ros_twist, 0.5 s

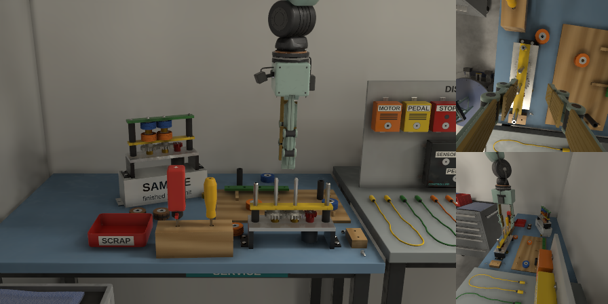R 718 134 201, 1 0 -100, 87 -49 1, 58. Camera -236 840 563, 84 -47 -29, -49 -87 0

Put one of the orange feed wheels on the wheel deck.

twist: {linear: {x: 0.193, y: -0.020, z: -0.111}, angular: {x: 0.00, y: 0.00, z: 0.00}}
gripper: {position: 0.069}
